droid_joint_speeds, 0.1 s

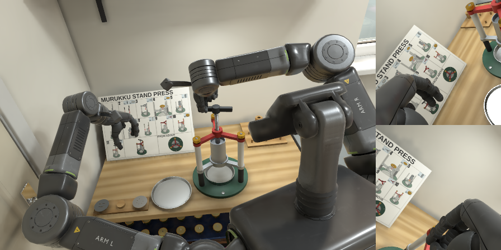R joints 143 4 -104 85 91 -92 97, 509 26 338, 13 -6 -99, 91 -39 14, 0, tips 16 42 119, 25 50 125, 5 42 121, -10 42 60, -22 40 55. L joints 112 54 -80 78 108 -79 -22, 566 288 272, 0 0 -100, -65 76 0, 59, tips 15 -10 124, 24 -84 125, 7 -84 125, -10 -41 66, -21 -39 60. Torso joints 200. Base. Camera -173 287 794, 78 -23 -58, -36 -93 -11

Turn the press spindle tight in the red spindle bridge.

[0.00, 0.01, 0.00, 0.01, 0.00, 0.00, 0.01, 1.00, 0.000, 0.000, 0.000, 0.000, 0.000, 0.000, -0.010, -0.002, -0.001, 0.000, 0.000, 0.000, 0.000, 0.000, 0.000, 0.00, 0.00, 0.00, 0.00, 0.00, 0.00, 0.00, 0.38, 0.000, 0.000, 0.000, 0.000, 0.000, 0.000, 0.000, 0.000, 0.000, 0.000, 0.000, 0.000, 0.000, 0.000, 0.000, 0.000, 0.000, 0.000, 0.00]
